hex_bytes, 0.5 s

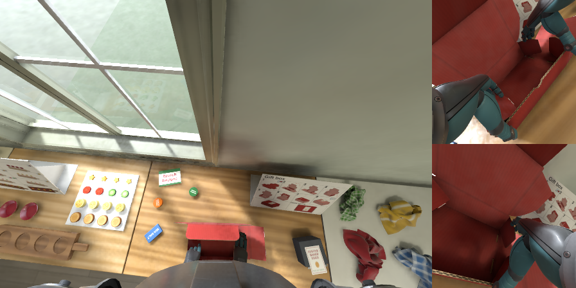R 100 899 -243, -1 100 2, 24 -1 97, 96, tips 15 -36 106, 22 135 103, 4 129 109, -13 131 105. L -103 899 -264, -3 100 -5, -32 -5 -94, 51, tips 15 -2 124, 15 -92 126, 6 -43 74, -10 -40 66. Base. Head 0 69. Camera 963, 0 93 36, 100 0 0

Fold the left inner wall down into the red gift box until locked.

8067FD7F18008008000008048AC8808047F681B7F38287F280077287880080080080080080078A8008008008018047F1800800800800800800800800800800800
